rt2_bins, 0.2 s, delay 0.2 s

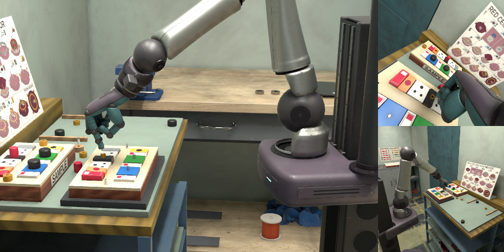R 547 35 98, 0 0 -100, 98 -21 0, 0, tips 21 45 80, 17 49 125, 6 44 74, -10 40 67, -22 39 60. Base. Camera 510 1387 547, -12 -95 -29, -99 12 0

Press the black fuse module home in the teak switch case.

0 128 127 121 128 128 128 255 128 128 128 128 128 128 128 128 128 128 128 128 128 128 128 128 128 128
